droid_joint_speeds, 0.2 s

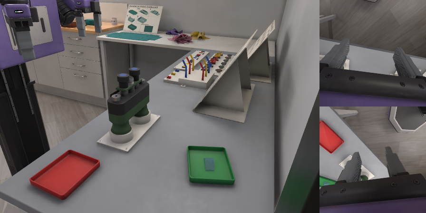R joints 124 67 80 120 -21 -129 42, 400 -254 1111, -1 0 -100, -85 52 1, 52. L joints 142 40 68 123 100 99 -138, 345 98 1113, 0 0 -100, 0 100 0, 94. Torso joints 747. Base. Camera 969 -692 1269, -33 83 -46, 93 38 2

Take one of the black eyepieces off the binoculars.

[-0.06, -0.02, 0.01, -0.04, -0.05, 0.02, -0.26, 0.45, 0.00, 0.00, 0.00, 0.00, 0.00, 0.00, 0.00, 0.00, 0.000, 0.000, 0.000, 0.00]
